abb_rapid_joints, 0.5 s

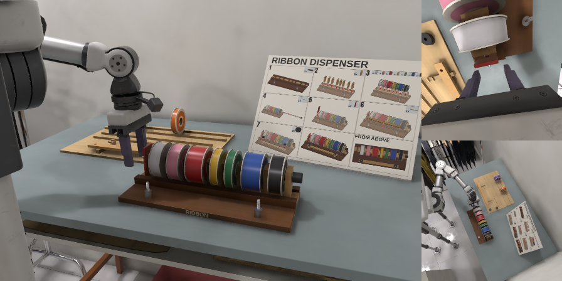R joints -78 100 97 140 88 75 20, 549 33 66, 1 -6 -100, -99 -14 0, 52. Torso joints 608. Base. Camera -62 -500 383, 83 45 -33, 47 -88 -2
MoveAbsJ [-77.6,99.8,97.4,140.4,88.3,74.6,20.3], vmax, fine, tool0;
g_MoveTo 52.5;
Set_torso [607.9];
Set_base [0.0,0.0,0.0];

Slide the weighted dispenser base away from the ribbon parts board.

MoveAbsJ [-81.0,95.4,103.6,139.3,93.4,70.1,24.8], vmax, fine, tool0;
